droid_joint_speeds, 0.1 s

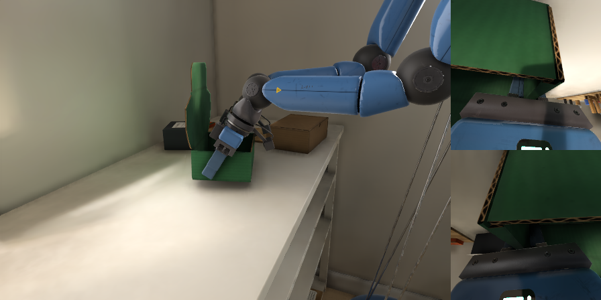R joints -13 16 71 -10 -56 10, 636 -120 37, 54 -2 -84, -8 99 -8, 19. L joints -19 15 74 -18 -62 27, 617 92 48, 53 11 -84, -7 99 8, 14. Torso joints 815. Base. Camera 434 780 342, 19 -93 -32, -98 -19 -3

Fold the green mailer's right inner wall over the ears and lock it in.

[-0.01, -0.01, 0.02, -0.01, -0.02, 0.00, 0.83, 0.02, -0.01, 0.02, 0.01, 0.00, -0.02, 0.93, 0.000, 0.026, -0.221, 0.41]
